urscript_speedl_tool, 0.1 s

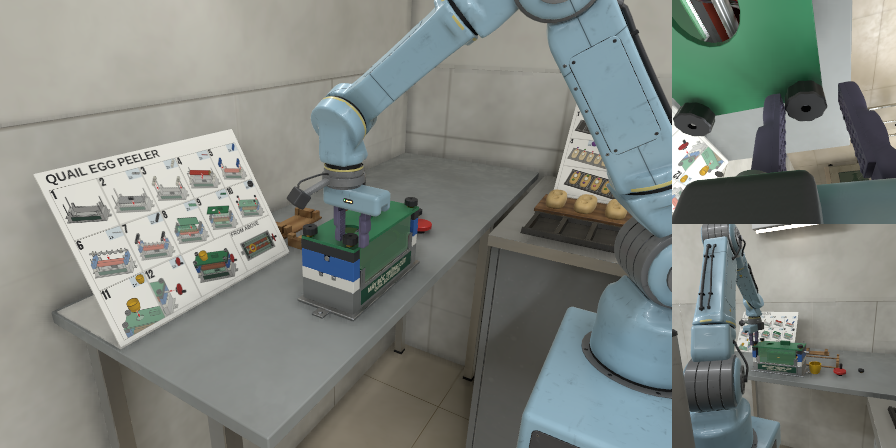R 10 322 742, -1 100 1, 81 1 -59, 36. Base. Camera 474, 0 38 93, 100 0 0

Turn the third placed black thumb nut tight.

speedl(in_tool([-0.041, 0.006, 0.002, -0.05, 0.03, -2.12]), a=5)
rq_move(128)
set_base([0.000, 0.000, 0.00])
